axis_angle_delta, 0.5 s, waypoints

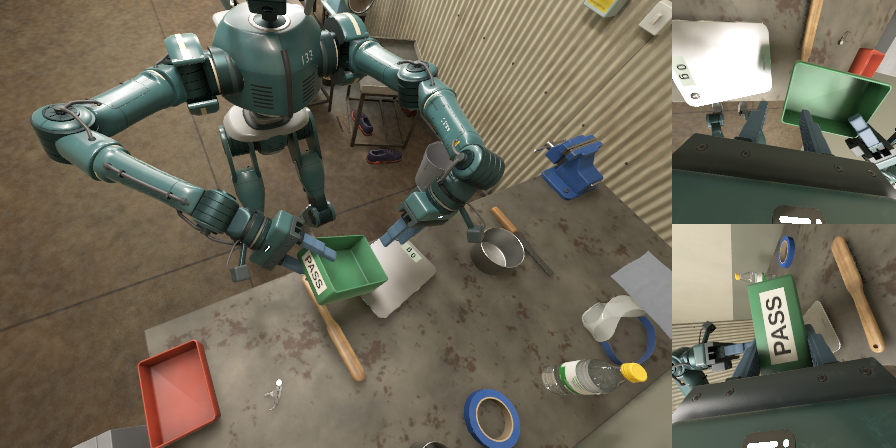R 614 -115 220, 58 69 -43, -1 -52 -85, 54. L 625 47 225, -1 -47 -88, 0 -88 47, 45. Camera 810 -242 765, -41 30 -86, 43 90 11

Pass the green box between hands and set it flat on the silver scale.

right position: -0.2 1.0 0.0; rotation: 1.00 -0.01 -0.06 2.2; gripper: 4.5
left position: 0.5 -0.7 -1.1; rotation: -0.71 -0.65 0.27 0.4
